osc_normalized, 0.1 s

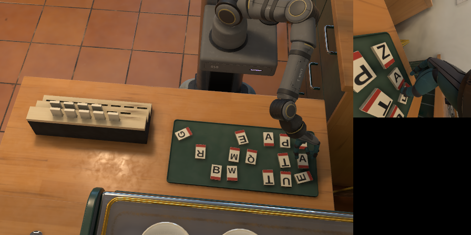R 525 276 50, 42 1 -91, -4 100 0, 24, tips 12 13 105, 12 65 106, 5 36 62. Base. Camera 1171 -79 1334, -51 -6 -86, -10 99 -1

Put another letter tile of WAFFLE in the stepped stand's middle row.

[0.002, 0.004, -0.003, 0.000, 0.000, 0.000, 0.38, 0.000, 0.000, 0.000, 0.000, 0.000, 0.000, 0.000, 0.000, 0.000, 0.000, 0.000, 0.000]
